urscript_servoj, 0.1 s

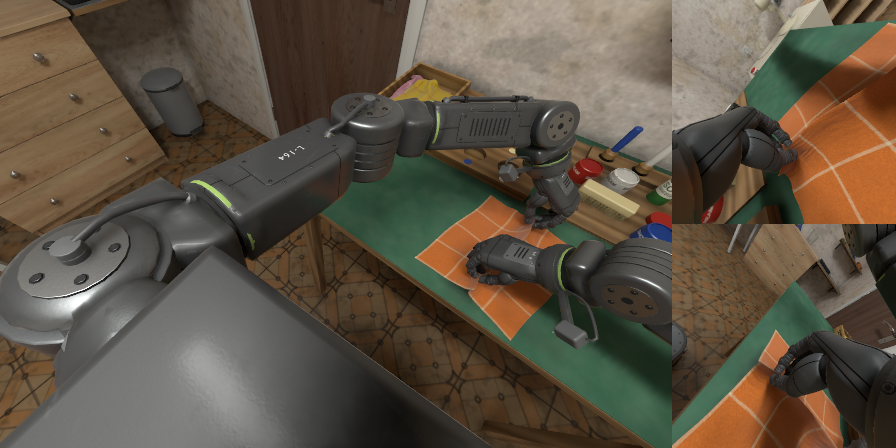R joints 77 54 -90 128 76 -47 -8, 401 -69 836, 11 2 -99, 16 99 3, 0, tips 17 33 104, 18 45 103, 4 40 100, -10 50 102, -23 52 92. L joints 81 -1 -87 47 111 -61 -61, 575 -119 835, 7 -1 -100, 16 99 0, 0, tips 17 -34 104, 19 -47 104, 3 -41 101, -10 -51 102, -23 -54 92. Torso joints 624. Base. Head 34 57. Camera 112 38 1280, 44 31 -84, 57 -82 0
servoj([1.3405, 0.9355, -1.5748, 2.2259, 1.3253, -0.8178, -0.1365]) # right
rq_move(255) # right
set_thumb([0.017, 0.033, 0.104]) # right
set_index([0.018, 0.045, 0.103]) # right
set_middle([0.004, 0.040, 0.100]) # right
set_ring([-0.010, 0.050, 0.102]) # right
set_little([-0.023, 0.052, 0.092]) # right
servoj([1.4159, -0.0203, -1.5241, 0.8222, 1.9340, -1.0682, -1.0624]) # left
rq_move(255) # left
set_thumb([0.017, -0.034, 0.104]) # left
set_index([0.019, -0.047, 0.104]) # left
set_middle([0.003, -0.041, 0.101]) # left
set_ring([-0.010, -0.051, 0.102]) # left
set_little([-0.023, -0.054, 0.092]) # left
set_torso([0.624])
set_base([0.000, 0.000, 0.0000])
set_head([0.6006, 0.9992])

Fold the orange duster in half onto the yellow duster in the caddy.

servoj([1.3690, 0.9518, -1.5546, 2.2431, 1.3708, -0.8417, -0.1427]) # right
rq_move(253) # right
set_thumb([0.018, 0.042, 0.101]) # right
set_index([0.017, 0.035, 0.097]) # right
set_middle([0.004, 0.039, 0.099]) # right
servoj([1.4392, -0.0029, -1.5124, 0.8483, 1.9354, -1.0876, -1.0424]) # left
set_thumb([0.017, -0.042, 0.101]) # left
set_index([0.017, -0.036, 0.099]) # left
set_middle([0.003, -0.040, 0.101]) # left
set_base([0.000, 0.000, 0.0002])
